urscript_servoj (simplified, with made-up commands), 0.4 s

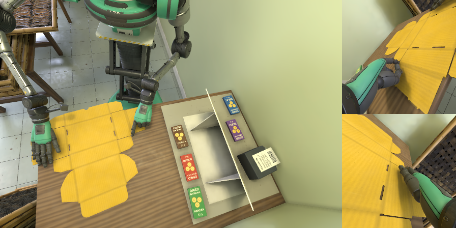R joints 66 50 -98 82 23 -23 67, 581 -236 808, 18 4 -98, 96 22 19, 30, tips 55 104 75, 27 143 97, 5 154 101, -18 145 97, -39 120 89. L joints -7 18 -19 117 -2 -56 20, 440 135 836, 19 -2 -98, -97 14 -19, 0, tips 33 -78 94, 29 -111 122, 5 -40 64, -10 -37 59, -22 -37 54. Torso joints 330. Base. Camera 711 230 1606, -42 7 -91, -9 99 12
right: servoj([1.1478, 0.8723, -1.7152, 1.4234, 0.3977, -0.3958, 1.1684])
right: rq_move(176)
right: set_thumb([0.055, 0.104, 0.075])
right: set_index([0.027, 0.143, 0.097])
right: set_middle([0.005, 0.154, 0.101])
right: set_ring([-0.018, 0.145, 0.097])
right: set_little([-0.039, 0.120, 0.089])
left: servoj([-0.1179, 0.3057, -0.3330, 2.0415, -0.0368, -0.9797, 0.3529])
left: rq_move(255)
left: set_thumb([0.033, -0.078, 0.094])
left: set_index([0.029, -0.111, 0.122])
left: set_middle([0.005, -0.040, 0.064])
left: set_ring([-0.010, -0.037, 0.059])
left: set_little([-0.022, -0.037, 0.054])
set_torso([0.330])
set_base([0.000, 0.000, 0.0000])

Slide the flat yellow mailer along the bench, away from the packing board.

right: servoj([1.1738, 0.9765, -1.7830, 1.4950, 0.3823, -0.3218, 1.1697])
right: rq_move(184)
right: set_index([0.027, 0.144, 0.097])
right: set_middle([0.003, 0.148, 0.108])
right: set_ring([-0.018, 0.144, 0.097])
right: set_little([-0.040, 0.122, 0.086])
left: servoj([-0.2450, 0.2126, -0.4123, 2.1326, -0.2596, -1.0212, 0.4419])
left: set_index([0.030, -0.109, 0.123])
left: set_middle([0.005, -0.039, 0.065])
left: set_ring([-0.010, -0.038, 0.059])
